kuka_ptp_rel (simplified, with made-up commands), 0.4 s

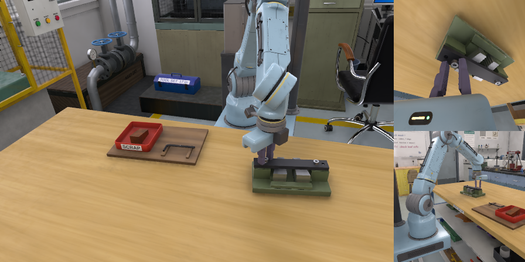R joints -30 26 -15 99 -10 66 -62, 530 165 80, 0 0 -100, -83 55 0, 20. Torso joints 364. Camera 1150 225 549, -78 -32 -53, -34 94 -7

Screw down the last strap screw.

PTP_REL {A1 7.95, A2 -0.78, A3 10.03, A4 0.49, A5 -5.23, A6 -0.69, A7 -42.43}
